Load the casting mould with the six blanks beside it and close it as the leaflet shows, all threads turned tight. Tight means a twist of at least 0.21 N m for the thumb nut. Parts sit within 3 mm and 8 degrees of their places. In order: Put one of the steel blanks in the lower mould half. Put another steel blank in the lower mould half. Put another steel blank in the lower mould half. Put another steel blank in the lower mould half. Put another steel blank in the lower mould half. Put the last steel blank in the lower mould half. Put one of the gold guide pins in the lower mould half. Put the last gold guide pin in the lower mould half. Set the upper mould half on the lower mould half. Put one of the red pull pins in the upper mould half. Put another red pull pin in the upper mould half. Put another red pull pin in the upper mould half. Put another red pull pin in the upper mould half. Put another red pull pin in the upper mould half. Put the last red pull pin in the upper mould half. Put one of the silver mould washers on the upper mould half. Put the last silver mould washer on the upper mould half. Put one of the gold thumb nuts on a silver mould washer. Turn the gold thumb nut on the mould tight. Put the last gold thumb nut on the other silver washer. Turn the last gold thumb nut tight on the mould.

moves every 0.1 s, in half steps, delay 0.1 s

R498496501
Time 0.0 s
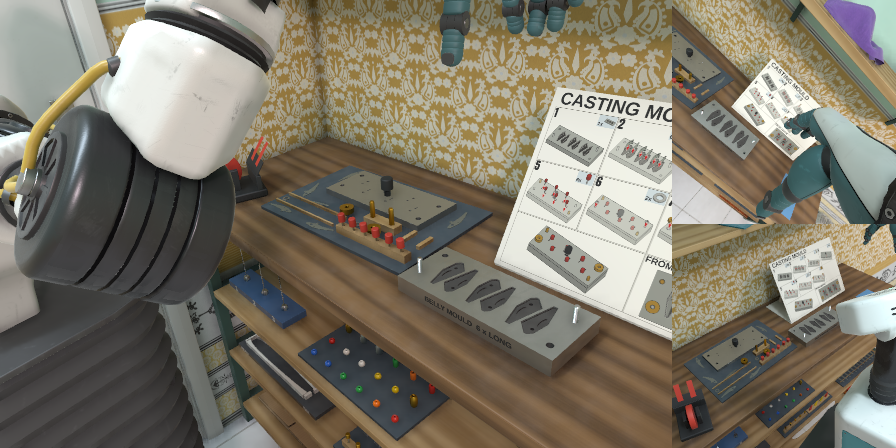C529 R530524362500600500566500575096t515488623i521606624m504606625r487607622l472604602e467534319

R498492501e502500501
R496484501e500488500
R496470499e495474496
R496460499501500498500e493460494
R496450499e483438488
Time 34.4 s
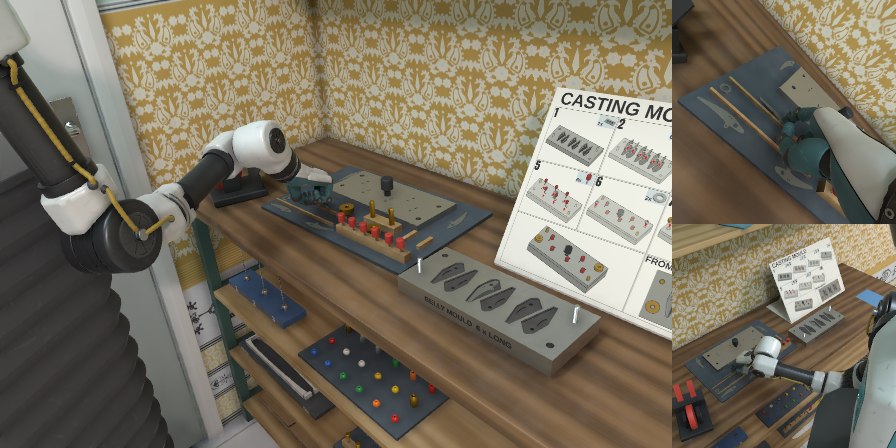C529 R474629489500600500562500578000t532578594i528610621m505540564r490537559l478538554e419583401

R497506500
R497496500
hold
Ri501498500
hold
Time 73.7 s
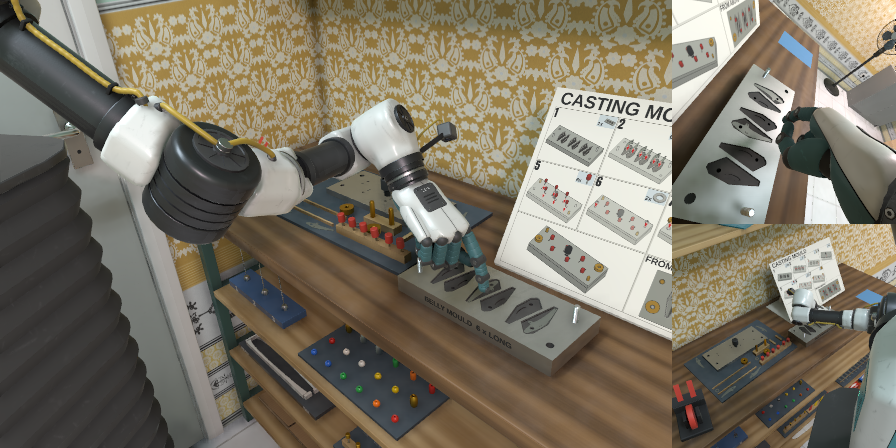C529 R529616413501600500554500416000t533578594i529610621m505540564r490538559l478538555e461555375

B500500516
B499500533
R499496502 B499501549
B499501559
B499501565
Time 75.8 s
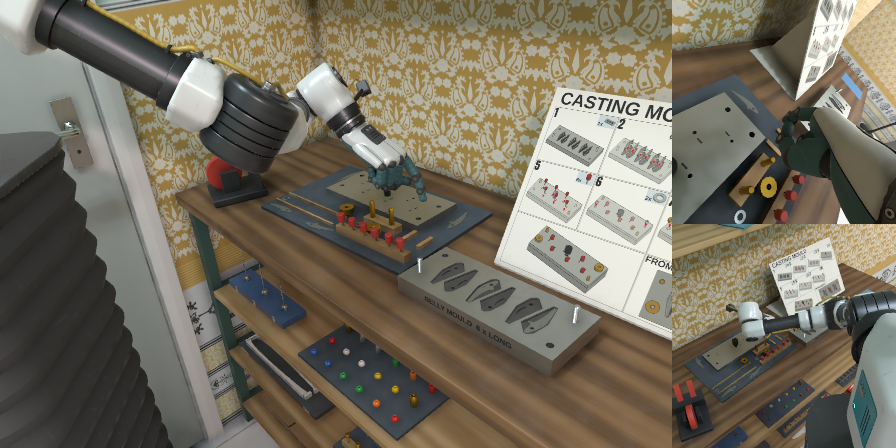C529 R513612472500600501584500446000t533578594i529610621m505540564r490538559l478538555e468551407

R423496521500448500500
R424498523500448500500
R426498522500448500500
R424498523500448500500
R426498522500448500500
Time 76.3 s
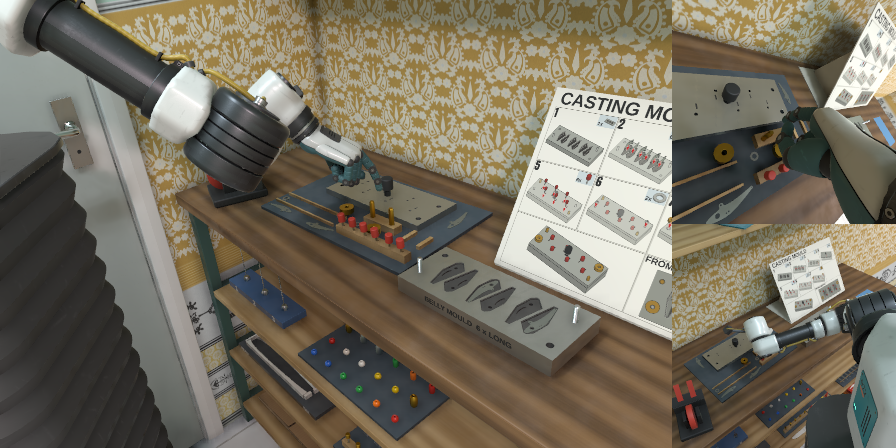C529 R492612478500600501600500495000t533578594i529610621m505540564r490538559l478538555e465554398

R423498521500448500500
R425498520500450500500
R424498523500448500500
R424498523500448500500
R423498524500448500500
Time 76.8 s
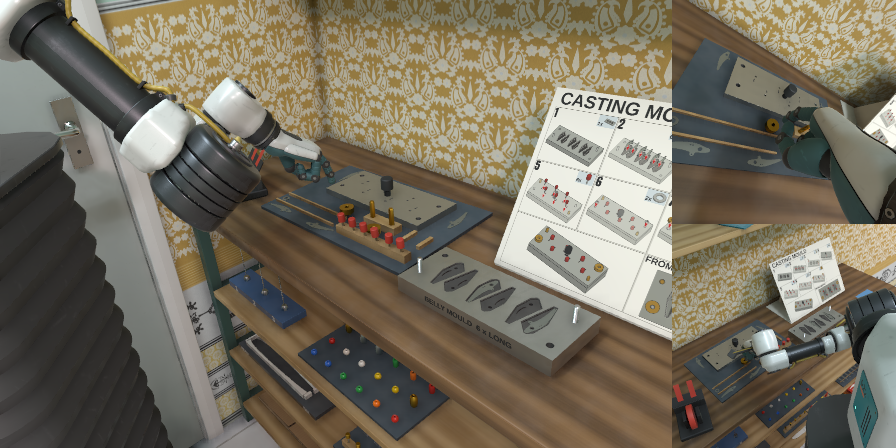C529 R474611482500600500593499538000t533578594i529610621m505540564r490538559l478538555e455562391

R426502522500450500500
R438522519500456500500
R452540514500466500500
R472544509498480501500
R488538503
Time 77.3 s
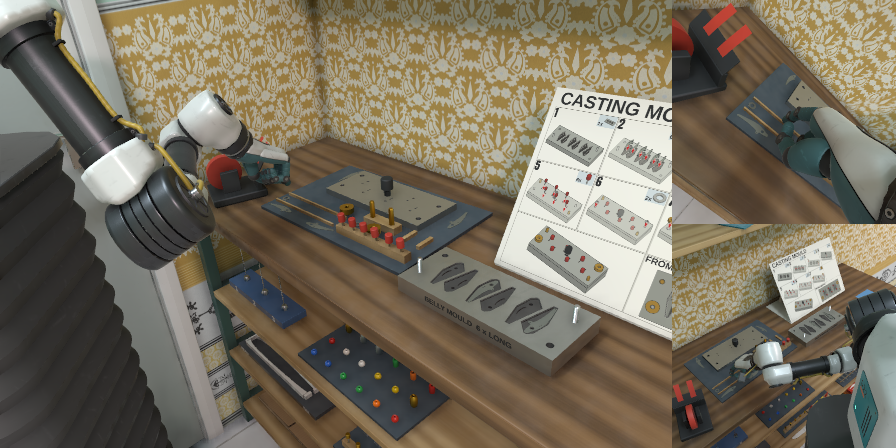C529 R455616488501600500565499576000t533578594i529610621m505540564r490538559l478538555e440572389

R497522502
hold
hold
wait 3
R499500503
hold
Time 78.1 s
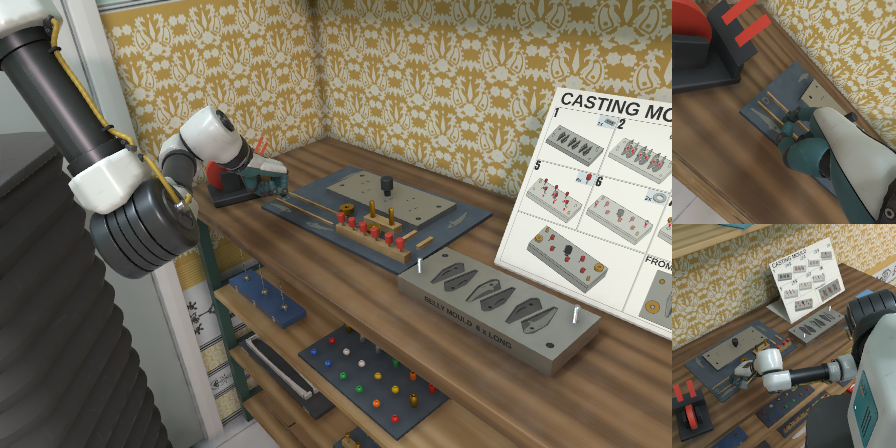C529 R453622488500600500563500578000t533578594i529610621m505540564r490538559l478538555e436574389

R499498503
hold
hold
R498514501
R500528500502500499500
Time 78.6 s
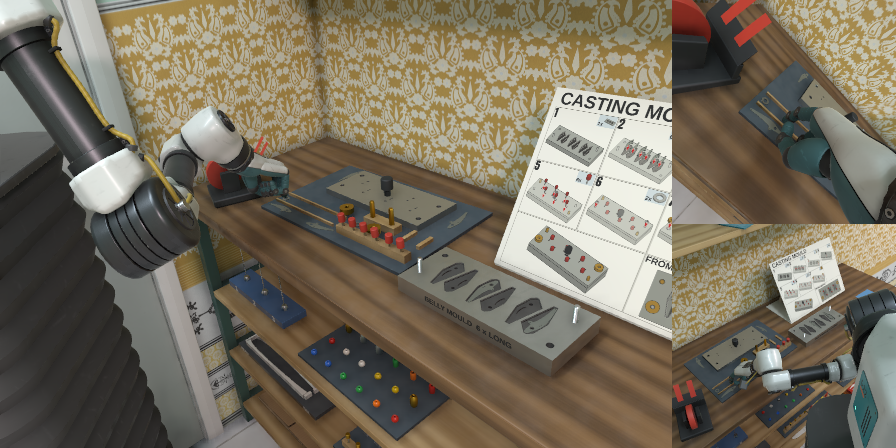C529 R454622489500600500563500578000t533578594i529610621m505540564r490538559l478538555e437574389

R500532500
R498528501
R498520501
R498512501
hold
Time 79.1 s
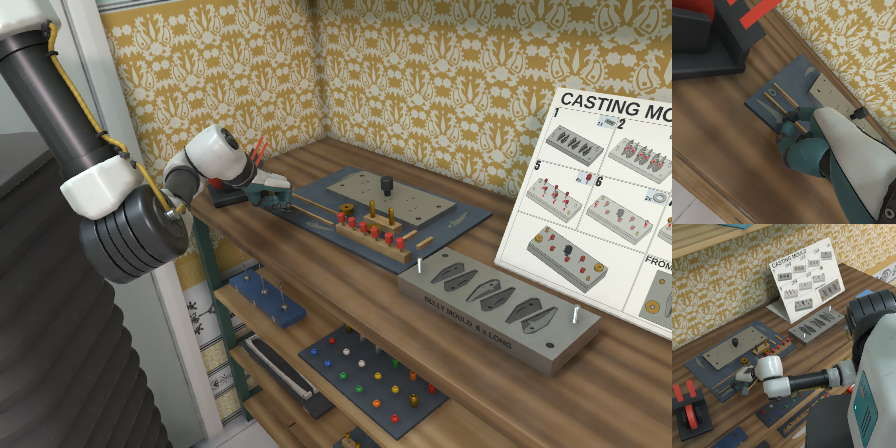C529 R454630489500600501563499578000t533578594i529610621m505540564r490538559l478538555e433576389

hold
hold
R490500507
R482500512
R478500514
R478498514
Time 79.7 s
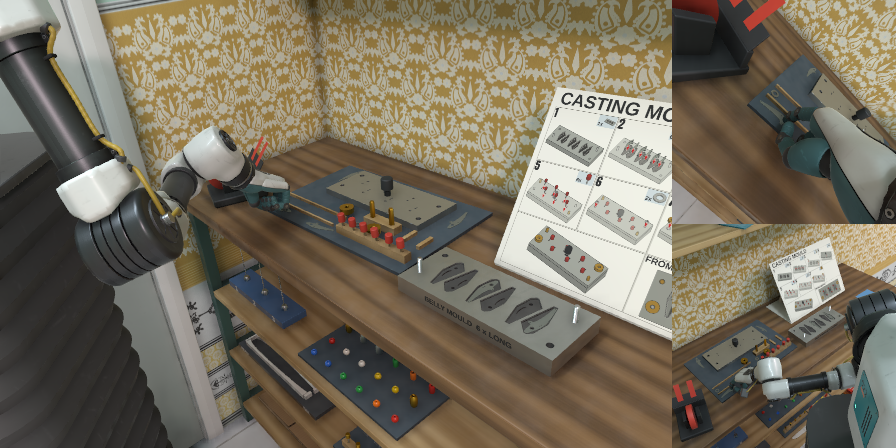C529 R452630490500600501563499578000t533578594i529611621m505540564r490538559l478538555e430578390

R477498515i500498501
R478500514
R478500514
R482500512
R488498508
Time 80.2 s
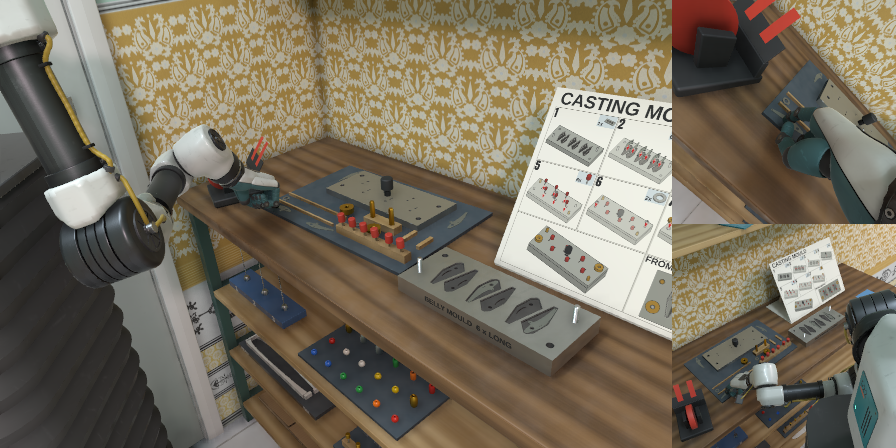C529 R447630493500600501563499578000t533578594i528611621m505540564r490538559l478538555e422581394

Ri501498501
hold
R498500501
R500498500
R507492496i501499500
R517486489
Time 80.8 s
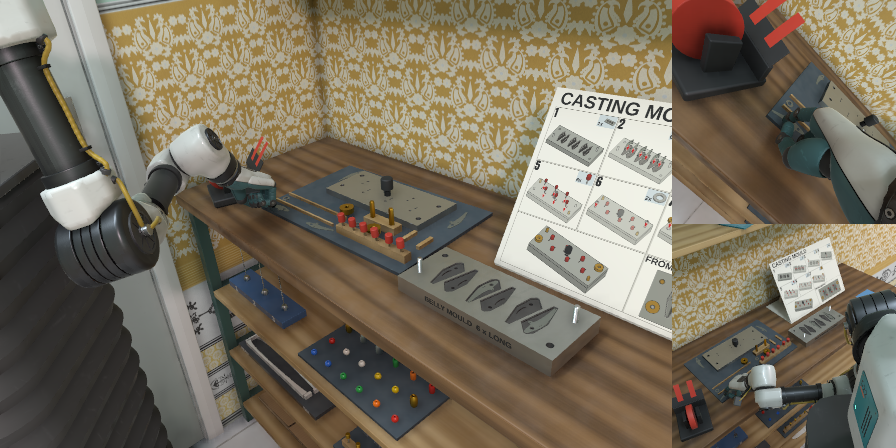C529 R446630494500600501563499578000t533578594i529610622m505540564r490538559l478538555e421582395

R528488484i500499500
R533496481i499501500
R521504489
R505510497
R498506501
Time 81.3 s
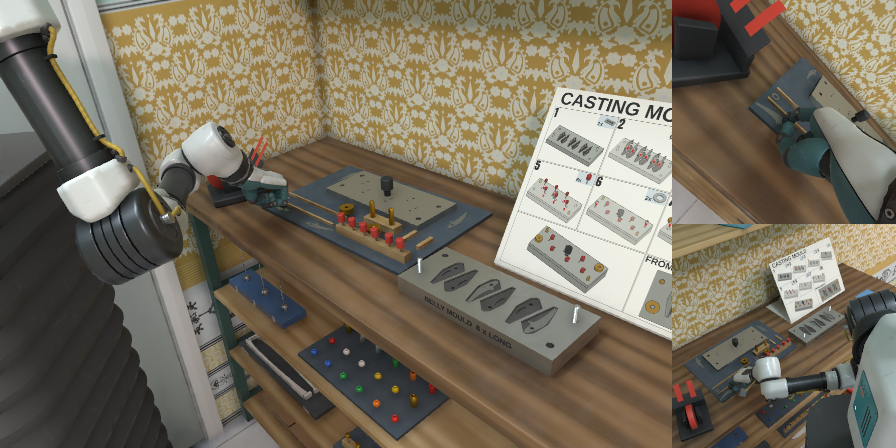C529 R452629490500600501563500578000t533578594i529610622m505540564r490538559l478538555e430578390

Ri500501499
R498500501
Ri501500500
Ri500499500
hold
R497498502i500499500
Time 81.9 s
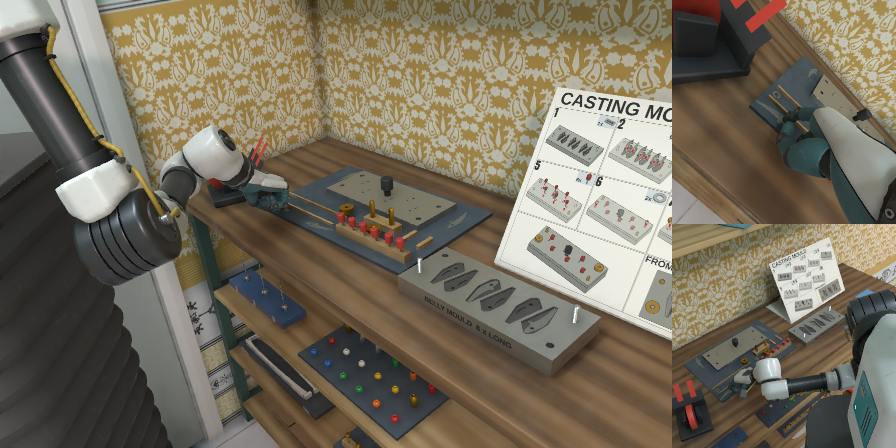C529 R452630490500600501563499578000t533578594i529611621m505540564r490538559l478538555e430578390

R492498505
R486498511i500498501
R478498517
R473498517
R471498519
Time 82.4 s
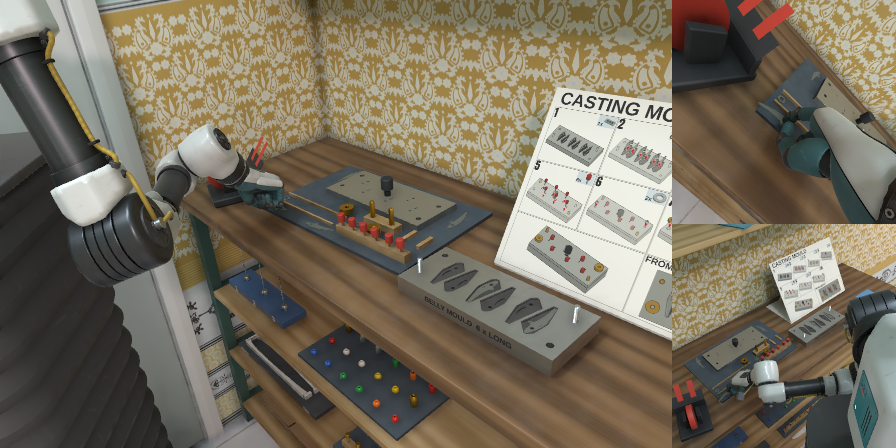C529 R450630492500600501563499578000t533578594i529610621m505540564r490538559l478538555e426580392

R478498514
hold
Ri501500500
hold
hold
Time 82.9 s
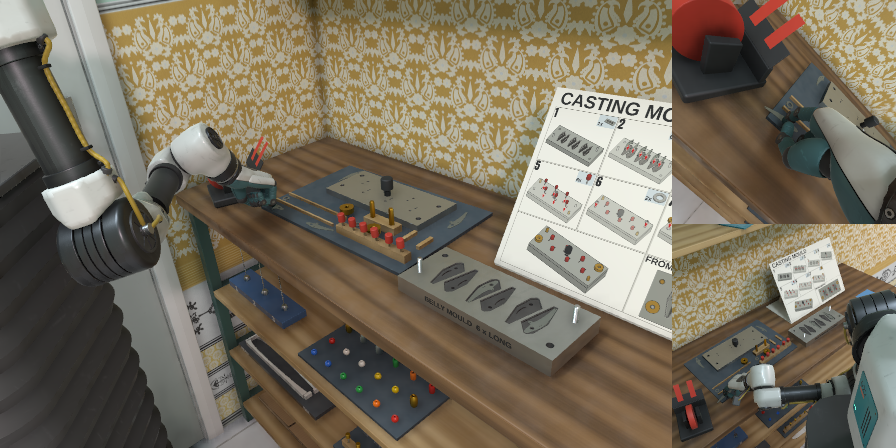C529 R446630495500600501563499578000t533578594i529609621m505540564r490538559l478538555e421582395

hold
hold
R497500499
Ri499500500
R498500501i499500500
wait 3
R497498502
R482498512
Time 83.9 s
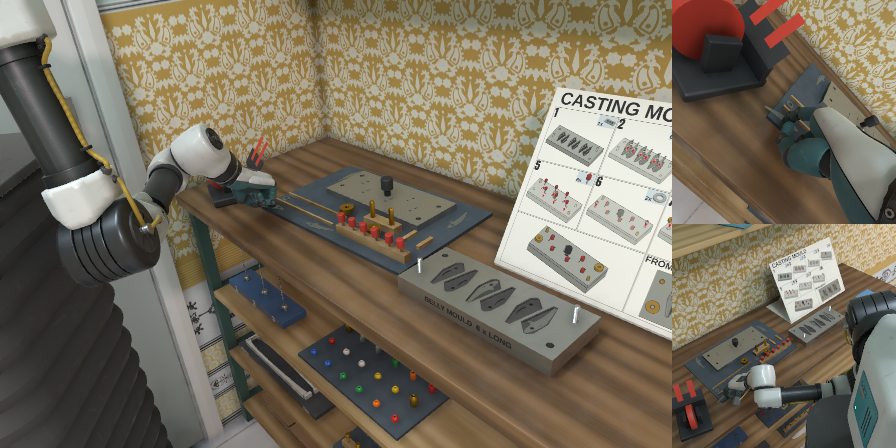C529 R446630495500600501563499578000t533578594i529610621m505540564r490538559l478538555e421582395

R468498521i500500501
R473498517
hold
Ri501501500
Ri501500500
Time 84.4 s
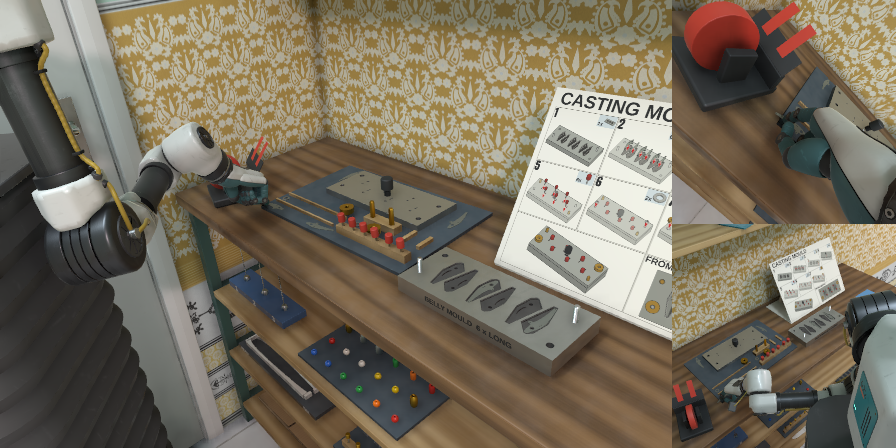C529 R441630497500600501563499578000t533578594i528611622m505540564r490538559l478538555e415583398

R500496500i500498500
R505482497i500498500
R515466490i500500499
R529452481i500500499
R536450474
